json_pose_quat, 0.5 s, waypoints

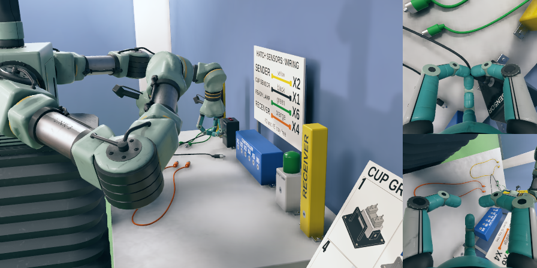R 331 -83 248, -13 77 -63, 76 48 43, 34, tips 0 -25 133, 22 12 133, -22 12 133. L 610 473 47, 0 20 -98, 50 85 18, 4, tips 0 11 133, 8 -4 132, -8 -7 133. Base. Camera 241 -1176 530, 19 94 -27, 98 -20 -3
{"right": {"position": [0.331, -0.083, 0.248], "rotation": [0.235, -0.357, -0.828, -0.362], "gripper": 0.034, "thumb": [0.000, -0.025, 0.133], "index": [0.022, 0.012, 0.133], "middle": [-0.022, 0.012, 0.133]}, "left": {"position": [0.610, 0.473, 0.047], "rotation": [0.025, -0.258, -0.961, -0.099], "gripper": 0.004, "thumb": [0.000, 0.011, 0.133], "index": [0.008, -0.004, 0.132], "middle": [-0.008, -0.007, 0.133]}, "base": [0.000, 0.000, 0.000]}

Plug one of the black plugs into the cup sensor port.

{"right": {"thumb": [0.000, -0.025, 0.132], "index": [0.021, 0.013, 0.133], "middle": [-0.021, 0.013, 0.133]}, "left": {"position": [0.628, 0.474, 0.048], "rotation": [0.009, -0.258, -0.960, -0.103], "gripper": 0.003, "thumb": [0.000, 0.010, 0.132], "middle": [-0.008, -0.005, 0.132]}, "base": [0.000, 0.000, 0.001]}
